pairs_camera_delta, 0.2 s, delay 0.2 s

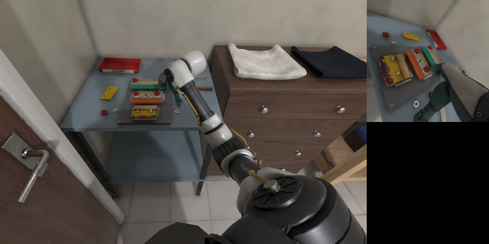R -62 -111 746, -7 67 74, -62 -61 50, 96, tips 15 -21 118, 21 112 120, 4 113 121, -12 114 117, -29 111 98. Base. Head -39 44. Camera 556, 4 -68 -73

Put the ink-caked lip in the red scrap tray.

position x=-72 y=+34 z=-25 rotation rx=+1.5 ry=-26.4 rz=-28.5 thumb thumb_x=+0 thumb_y=+3 thumb_z=+1 index index_x=+0 index_y=-1 index_z=+0 middle middle_x=+0 middle_y=-1 middle_z=+0 ring ring_x=+0 ring_y=+0 ring_z=+0 little little_x=+0 little_y=+0 little_z=+0 | base forward=+0 left=+0 turn_left=+0.0 | head pan=+0.1 tilt=+0.0
